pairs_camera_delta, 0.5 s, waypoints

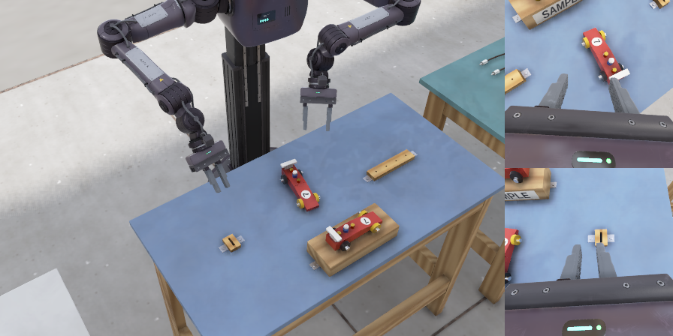R -89 52 1626, 42 89 18, -80 45 -39, 21. L 202 -130 1778, -4 99 16, -99 -6 9, 60. Base. Camera 1396, -3 -68 -73

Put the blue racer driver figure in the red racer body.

done
